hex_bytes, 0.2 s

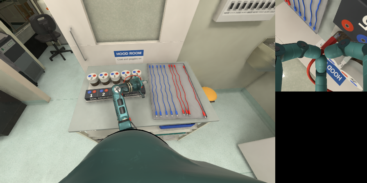R 27 590 516, 38 54 75, -90 38 18, 6, tips 0 -10 137, 13 7 134, -8 5 137. Base. Head -8 54. Camera 1571, 0 81 58, 100 0 0

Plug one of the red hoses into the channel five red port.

8368148368027ED840FFF800800800800800800800800800800800800800800
